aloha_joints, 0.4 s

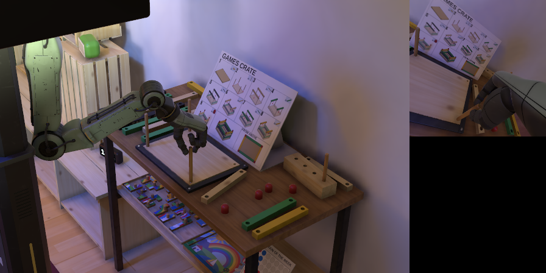R joints 30 -12 131 8 -83 -12, 440 -150 144, 1 -1 -100, 96 -27 1, 4, tips 20 39 148, 22 71 150, 8 54 84, -13 50 74. Torso joints 745. Base. Camera -605 -1615 1289, 51 68 -52, 80 -60 0
[0.515, -0.205, 2.289, 0.138, -1.443, -0.211, 0.03, 0.020, 0.039, 0.148, 0.022, 0.071, 0.150, 0.008, 0.054, 0.084, -0.013, 0.050, 0.074, 0.745, 0.000, 0.000, 0.000]

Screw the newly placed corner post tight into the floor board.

[0.514, -0.205, 2.290, 0.137, -1.443, -0.210, 0.00, 0.006, 0.045, 0.148, 0.034, 0.066, 0.150, 0.008, 0.054, 0.084, -0.014, 0.049, 0.074, 0.745, 0.000, 0.000, 0.000]
